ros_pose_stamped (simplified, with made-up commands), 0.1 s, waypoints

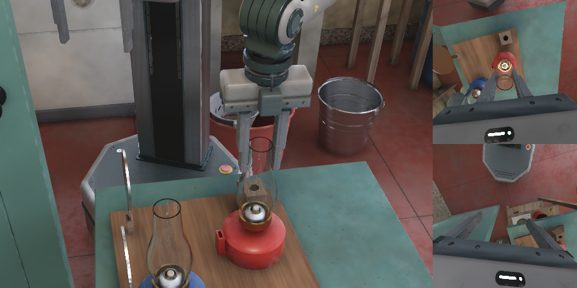R 460 35 1036, 0 0 -100, 0 100 0, 128. L 710 423 1002, 0 0 -100, -38 93 0, 42. Camera 1416 515 1604, -76 -18 -63, -24 97 2
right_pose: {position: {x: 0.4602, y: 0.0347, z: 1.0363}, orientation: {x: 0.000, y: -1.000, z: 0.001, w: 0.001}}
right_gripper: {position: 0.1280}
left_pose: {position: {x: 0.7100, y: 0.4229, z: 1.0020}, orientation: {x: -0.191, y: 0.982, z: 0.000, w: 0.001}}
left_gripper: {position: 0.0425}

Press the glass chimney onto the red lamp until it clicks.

right_pose: {position: {x: 0.4613, y: 0.0355, z: 1.0353}, orientation: {x: 0.000, y: -1.000, z: 0.001, w: 0.001}}
left_pose: {position: {x: 0.7099, y: 0.4235, z: 0.9858}, orientation: {x: -0.184, y: 0.983, z: 0.001, w: 0.001}}
left_gripper: {position: 0.0325}
